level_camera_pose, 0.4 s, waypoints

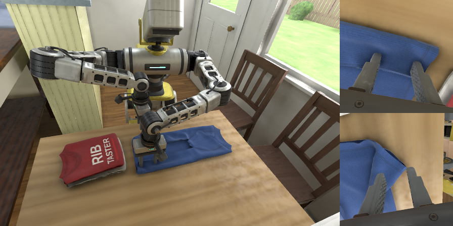R -80 544 566, 0 100 -3, -39 3 92, 32. L -34 596 409, -5 100 -1, -94 -5 -32, 45. Base. Camera 1395, 6 64 77, 100 -9 0
R480636391500600497461503592032 L492649352495600499406495468045 B500500500

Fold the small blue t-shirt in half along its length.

R481637393499600497491503600032 L489649352495600498406495468060
